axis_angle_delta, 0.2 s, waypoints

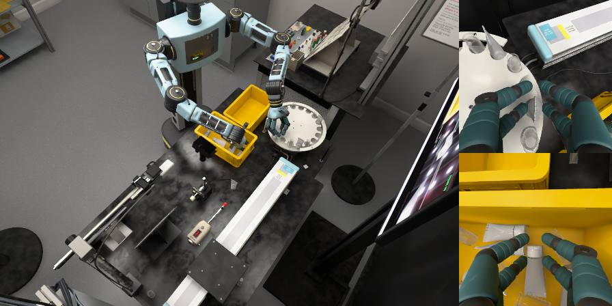R 545 -86 830, -28 33 -90, 92 37 -15, 15, tips 18 -16 131, 19 16 131, -19 17 131, -19 -18 131. L 665 66 929, 57 -18 -80, -19 -98 8, 8, tips 19 12 130, 19 -12 129, -19 -18 131, -19 17 131. Base. Camera 1170 -691 2110, -40 35 -85, 60 80 5

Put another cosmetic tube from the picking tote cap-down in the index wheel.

right position: -0.1 0.0 -0.2; rotation: 0.26 0.96 0.11 0.4; gripper: 1.6; thumb: 0.0 0.0 0.0; index: 0.0 0.0 0.0; middle: 0.0 -0.6 -0.1; ring: 0.0 1.3 -0.4
left position: 0.1 0.4 0.0; rotation: -0.95 0.30 -0.04 0.1; gripper: 1.7; thumb: 0.0 0.5 0.2; index: 0.0 -0.5 0.2; middle: 0.0 0.2 0.0; ring: 0.0 0.0 0.1
base: 0.0 0.0 0.0
